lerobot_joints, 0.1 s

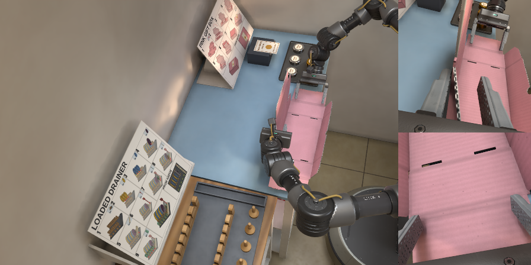R joints 88 57 -121 95 -27 31 -134, 497 -286 858, 1 72 -70, 100 -2 0, 110. L joints 99 33 -114 95 -10 26 -99, 579 25 1049, 3 -87 -48, -100 -2 -2, 34. Torso joints 734. Base. Camera 440 916 2382, 27 -49 -83, -94 -30 -13
{"right_j1.pos": 87.9, "right_j2.pos": 57.3, "right_j3.pos": -120.8, "right_j4.pos": 95.5, "right_j5.pos": -26.6, "right_j6.pos": 30.7, "right_j7.pos": -134.0, "right_grip.pos": 100, "left_j1.pos": 99.4, "left_j2.pos": 32.5, "left_j3.pos": -113.9, "left_j4.pos": 95.2, "left_j5.pos": -9.9, "left_j6.pos": 25.8, "left_j7.pos": -98.9, "left_grip.pos": 31, "t1.pos": 733.8, "forward.pos": 0.0, "left.pos": 0.0, "turn_left.pos": 0.0}

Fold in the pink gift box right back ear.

{"right_j1.pos": 87.5, "right_j2.pos": 57.0, "right_j3.pos": -121.0, "right_j4.pos": 95.5, "right_j5.pos": -26.5, "right_j6.pos": 29.8, "right_j7.pos": -134.1, "right_grip.pos": 100, "left_j1.pos": 99.9, "left_j2.pos": 29.1, "left_j3.pos": -113.1, "left_j4.pos": 91.9, "left_j5.pos": -11.1, "left_j6.pos": 28.5, "left_j7.pos": -97.7, "left_grip.pos": 0, "t1.pos": 733.2, "forward.pos": -0.1, "left.pos": 0.0, "turn_left.pos": 0.0}
